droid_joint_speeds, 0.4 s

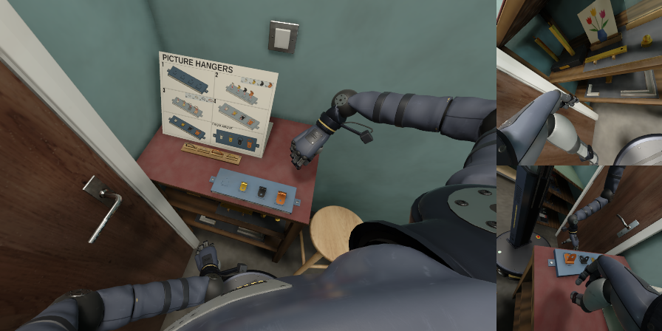R joints 56 71 -83 94 120 -64 -99, 402 -329 948, 1 4 -100, -23 97 3, 5, tips 15 33 124, 16 62 125, 6 44 74, -10 40 66, -22 39 59. L joints 27 14 -114 72 -16 -64 122, 291 44 641, 0 0 -100, -100 0 0, 96, tips 15 12 123, 21 -106 124, 4 -106 125, -13 -107 122, -28 -104 102. Torso joints 838. Base. Head -21 57. Camera 115 -26 1536, 50 -20 -84, -37 -93 0

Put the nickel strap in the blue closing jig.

[-0.11, -0.18, 0.06, -0.97, 0.72, -0.29, -0.38, 0.95, 0.000, 0.000, 0.000, 0.000, 0.000, 0.000, 0.000, 0.000, 0.000, 0.000, 0.000, 0.000, 0.000, 0.000, 0.000, 0.00, 0.00, 0.00, 0.00, 0.00, 0.00, 0.00, 0.00, 0.000, 0.000, 0.000, 0.000, 0.000, 0.000, 0.000, 0.000, 0.000, 0.000, 0.000, 0.000, 0.000, 0.000, 0.000, 0.001, 0.000, 0.000, 0.000, 0.00, 0.00]
